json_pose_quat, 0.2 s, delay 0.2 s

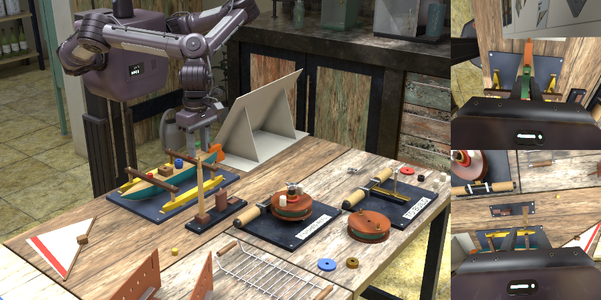R 618 -229 1045, 0 0 -100, 0 -100 0, 38. L 390 28 928, 0 0 -100, 100 1 0, 14. Base. Camera 1602 -1200 1677, -61 67 -42, 75 66 -3
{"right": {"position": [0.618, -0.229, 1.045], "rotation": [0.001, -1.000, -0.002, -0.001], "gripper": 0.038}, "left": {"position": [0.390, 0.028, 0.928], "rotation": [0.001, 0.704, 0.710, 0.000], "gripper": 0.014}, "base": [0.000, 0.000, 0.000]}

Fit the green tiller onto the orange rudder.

{"right": {"position": [0.618, -0.227, 1.045]}, "left": {"position": [0.390, 0.030, 0.926], "gripper": 0.000}}
